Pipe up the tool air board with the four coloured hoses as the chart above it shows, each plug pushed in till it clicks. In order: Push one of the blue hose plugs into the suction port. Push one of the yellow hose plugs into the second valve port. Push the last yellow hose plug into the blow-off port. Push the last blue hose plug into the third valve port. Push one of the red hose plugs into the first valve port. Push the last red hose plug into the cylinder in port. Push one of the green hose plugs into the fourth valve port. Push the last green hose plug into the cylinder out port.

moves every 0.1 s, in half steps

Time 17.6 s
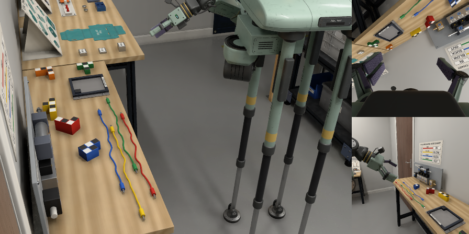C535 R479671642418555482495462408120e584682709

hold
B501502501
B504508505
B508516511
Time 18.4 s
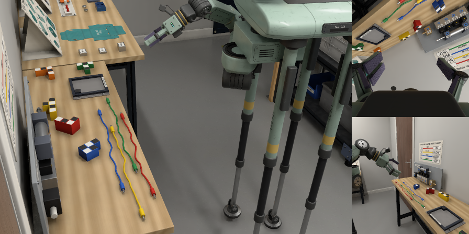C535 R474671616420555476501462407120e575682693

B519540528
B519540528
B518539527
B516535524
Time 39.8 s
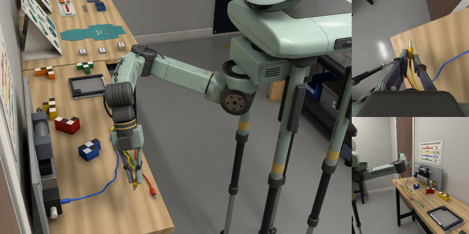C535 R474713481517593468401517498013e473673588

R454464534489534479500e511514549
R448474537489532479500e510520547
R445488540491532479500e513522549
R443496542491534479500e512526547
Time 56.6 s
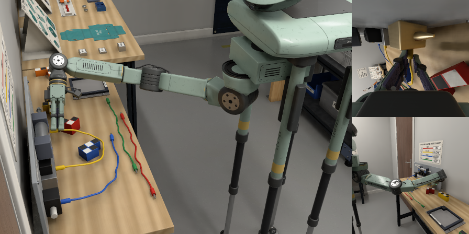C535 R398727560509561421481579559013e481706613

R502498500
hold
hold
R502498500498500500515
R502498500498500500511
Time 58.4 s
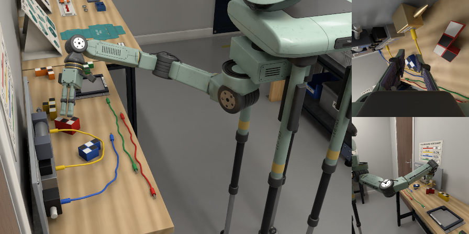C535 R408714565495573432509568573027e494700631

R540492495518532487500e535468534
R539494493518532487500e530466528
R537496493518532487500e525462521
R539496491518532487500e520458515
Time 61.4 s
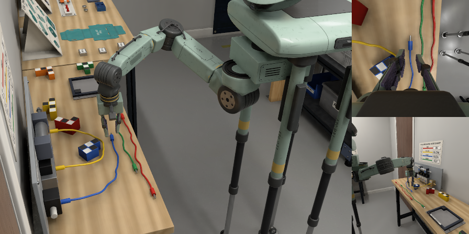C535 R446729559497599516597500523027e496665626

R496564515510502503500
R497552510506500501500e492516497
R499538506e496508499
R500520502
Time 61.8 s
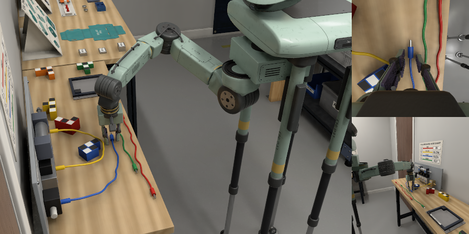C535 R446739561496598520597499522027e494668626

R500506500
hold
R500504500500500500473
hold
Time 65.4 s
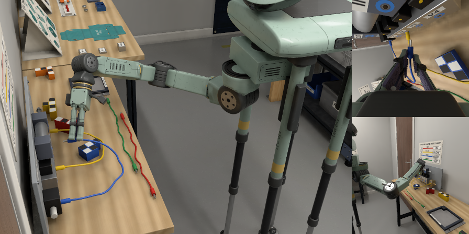C535 R423714528497568426495574568013e489708625

R487564496481468511500e497562478
R485572496485474508500
R473558494491484505500
R464536491
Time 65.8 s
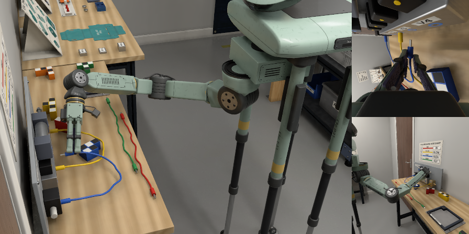C535 R418726527507560420481579558013e488720619

R475516491
hold
hold
hold
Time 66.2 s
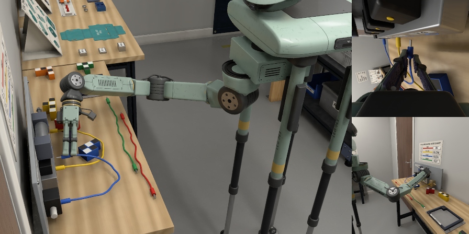C535 R416727526506560421481579559013e487720617

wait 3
R496498499
R492498497500498502500
R489498495
R487498494
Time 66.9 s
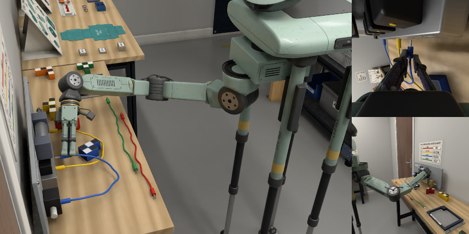C535 R415727525506561421480579559013e486719616

R483498494
R481500494500502500500
R481500494
R481500492
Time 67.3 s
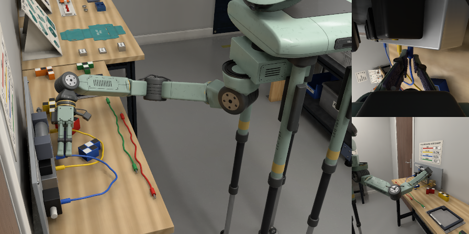C535 R412727524507561421481579559013e484718613

R481500494
R479502493
hold
hold
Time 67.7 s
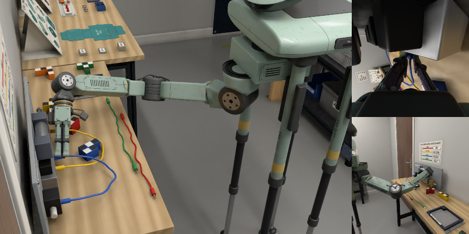C535 R410727524508561421480579559013e482717611

hold
R496500499500502502500
R500498500500500500500
R502498502
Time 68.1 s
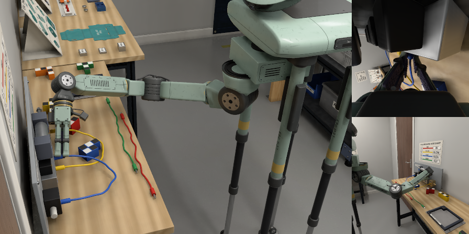C535 R410727524508561421480578559013e482716611

hold
hold
R502498500500500500514
R502498500500500500511
hold
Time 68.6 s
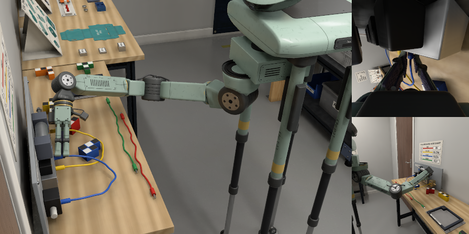C535 R410727524508561421480578559019e482717612

hold
R501498504e501492506
R509476523500498502500
R519452540501494504500
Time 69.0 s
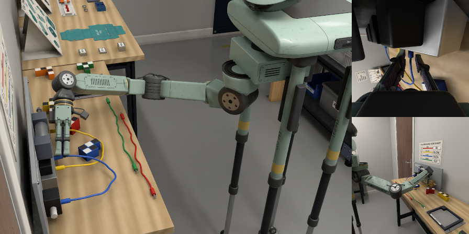C535 R410726524508561421480578559024e483715613

R534442530505484509500
R547448508508474515503
R555462489511468519500
R556476484511468519500e496476503
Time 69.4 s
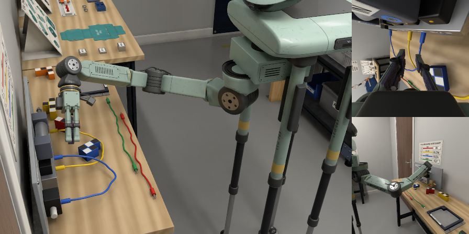C535 R420715529513566426463573558027e483710616

R554490481511468519500e498480502
R556496478511466519500
R553498477509466519500
R553498477509468519500
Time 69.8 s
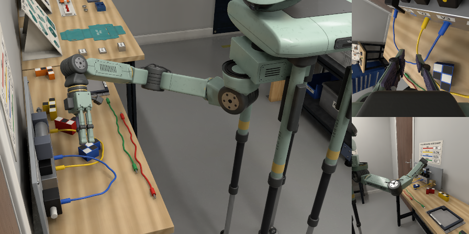C535 R431713524520573435441562552027e483707616

R555498474511468521500
R555498474511468519500
R555498474511466519500
R555498476511466519500e493478493
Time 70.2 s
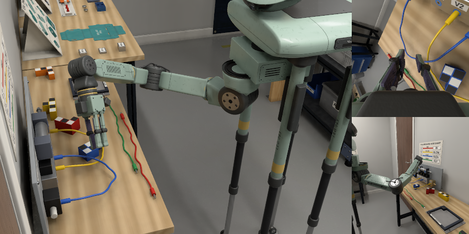C535 R442713519522581445422549540027e481705614

R555498476511466521500
R555498476509468519500
R555500474509468519500
R555500476511468519500
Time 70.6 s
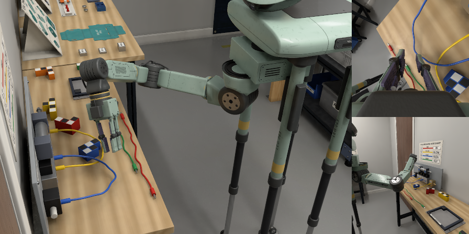C535 R454712514522587456409534523027e479701611

R557498476511468519500
R555498476511468519500
R555498476509468519500e485472478
R557500474509468519500
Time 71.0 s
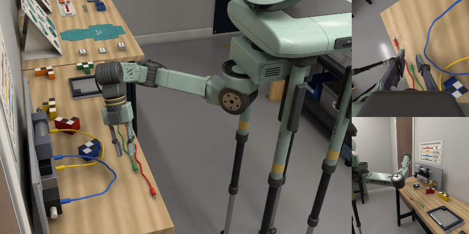C535 R465712510517593467402519503027e477697607

R557500476511468519500
R557504476511466519500e486474468
R557512476511466519500e493450479
R557522476509470519500e496452482
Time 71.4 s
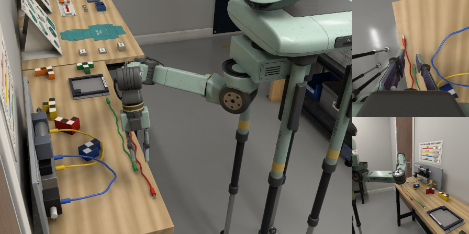C535 R477713504510597478402506480027e474689601

R548540481506478513500e496480484
R534550485503486508500
R517540494503494504500
R506516497
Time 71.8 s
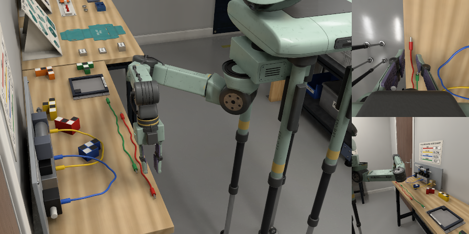C535 R485722502505598482405500469027e473688599

hold
hold
hold
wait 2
R499528494500498498500
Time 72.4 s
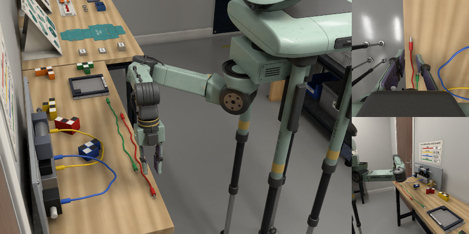C535 R485722501505598482405499469027e473688599

R499556490500496498500
R498570488
R499562490498496500500
R501550494e498520502
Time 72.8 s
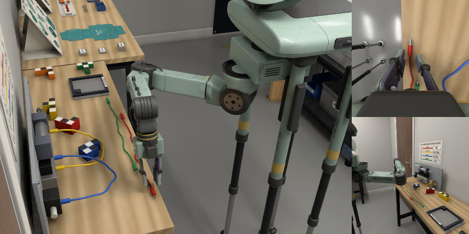C535 R485733500507598482405501467027e473696598

R501536496
R500518498
R500506500
R500504500500500500473
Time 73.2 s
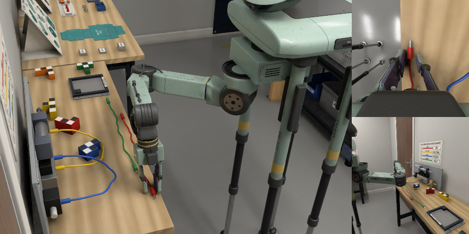C535 R485739499507598482406500466027e473697598

hold
hold
hold
hold
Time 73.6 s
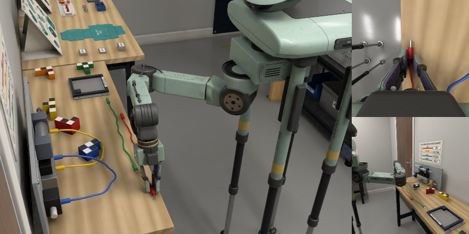C535 R485739499507598482406501466013e473697598

hold
hold
hold
R488466500
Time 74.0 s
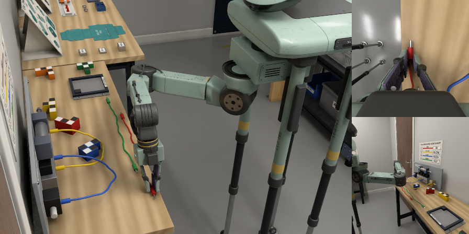C535 R485739499507598482406501466013e473697598

R478430499
R469404498499504496500
R467406498497510494500e499456492
R466424499495520491500e502464498
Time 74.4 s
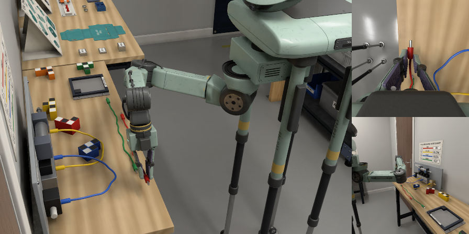C535 R479722499508598481405502469013e473690597

R466444501494530489500e505474509
R464464501494536485500
R462470501494536485500
R460474501492536485500
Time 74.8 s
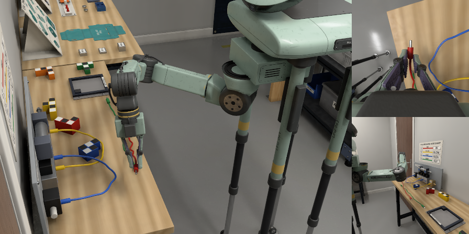C535 R473714499512596475401509489013e473687598

R458478504492536487500
R456484504492534487500
R452488502492534485500
R452494502492536485500e503504510
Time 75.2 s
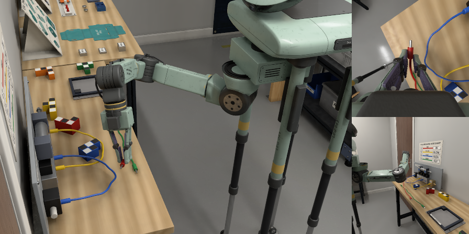C535 R463709499515593466403521515013e474688601

R452498502494536487500e506500515
R454500504494534487500
R454500504492534487500
R454500502492536485500
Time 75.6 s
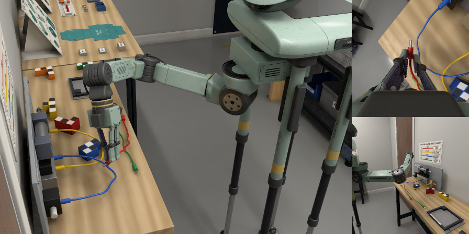C535 R453709500515589458413532537013e475689603

R452500502492536485500
R452502504494534487500
R452502504494536487500
R454504502492536487500e503504508
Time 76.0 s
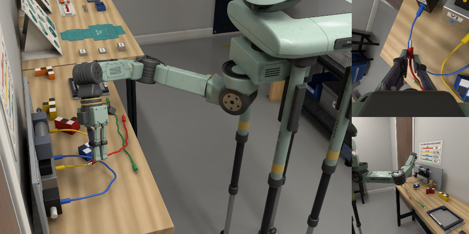C535 R443709500512586450429543556013e475692604

R454506502492536485500e503506508
R458514504492534487500e502510512
R460522501492534487500
R468530500492536487500
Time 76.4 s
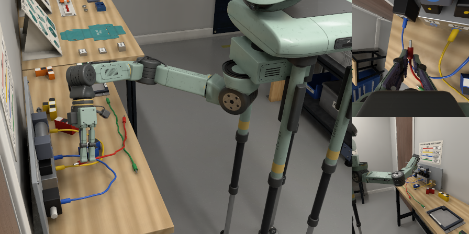C535 R434712501508582443449552569013e476694606

R474540499492536485500
R480554499494532487500
R481564496494528489500e510536515
R473552492497518492500e502524500
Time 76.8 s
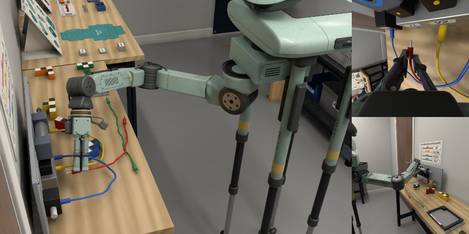C535 R430721500502579439470559575013e478701609

R464530491e494512485
R475512493e492504483
Re497500494
hold
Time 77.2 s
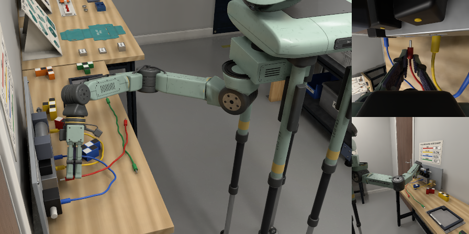C535 R425727499501578438475560576013e477702606

R500498500
hold
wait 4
R496500501
R494498499
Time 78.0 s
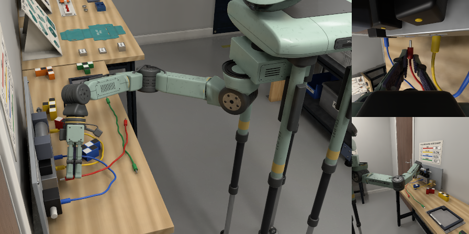C535 R424726499501578438475560576013e477702606

R490498497
R487500496
R483500494
R483500494
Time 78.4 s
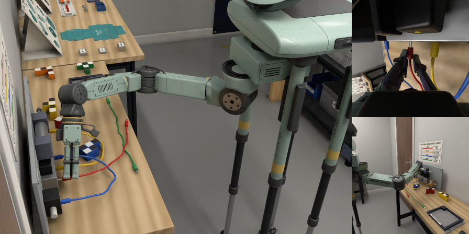C535 R422726498501578438475560576013e476702604

R481500494
R481500494498502502500
R481500494
R481500494
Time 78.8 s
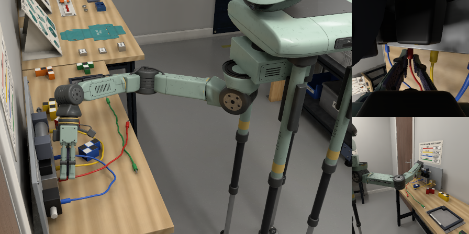C535 R420726497501578438475560576013e475702602

R483500494
hold
hold
R496500499500502502500
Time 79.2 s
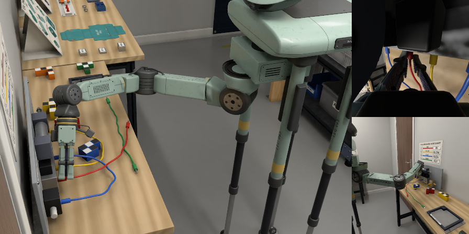C535 R419726497502579438475560576013e474702601

R502500502500500500500
hold
R502500502
hold
hold
